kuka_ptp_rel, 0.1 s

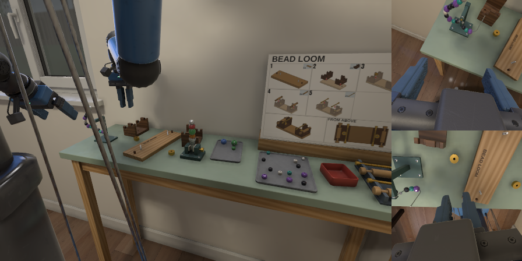R joints -20 17 91 0 -108 33, 506 -61 998, 0 1 -100, -23 -97 -1, 21. L joints -21 -33 130 -7 -54 10, 372 126 1008, 67 -15 -73, -22 -98 0, 94. Torso joints 831. Base. Camera -312 -246 1197, 92 -10 -37, -11 -99 -2

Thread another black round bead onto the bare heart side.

R: PTP_REL {A1 2.83, A2 -1.37, A3 1.95, A4 -0.11, A5 -0.72, A6 -3.17}
L: PTP_REL {A1 -0.06, A2 0.02, A3 0.00, A4 -0.06, A5 -0.03, A6 0.07}
